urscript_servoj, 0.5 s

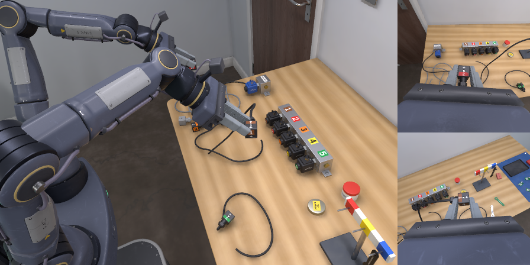R joints -13 21 17 90 112 -66 78, 569 -180 359, 62 -34 -70, -48 -88 0, 27. L joints 40 17 51 100 140 -26 7, 586 214 318, 73 -23 -64, -30 -95 0, 27. Torso joints 506. Camera 351 -639 835, 17 70 -69, 92 -37 -15
servoj([-0.2334, 0.3639, 0.2933, 1.5665, 1.9511, -1.1491, 1.3538]) # right
rq_move(193) # right
servoj([0.6964, 0.3028, 0.8883, 1.7432, 2.4402, -0.4469, 0.1269]) # left
rq_move(192) # left
set_torso([0.506])

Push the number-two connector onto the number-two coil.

servoj([-0.1992, 0.2539, 0.3382, 1.4501, 2.0832, -1.2024, 1.0674]) # right
rq_move(255) # right
servoj([0.6946, 0.3033, 0.8870, 1.7423, 2.4384, -0.4477, 0.1283]) # left
rq_move(254) # left
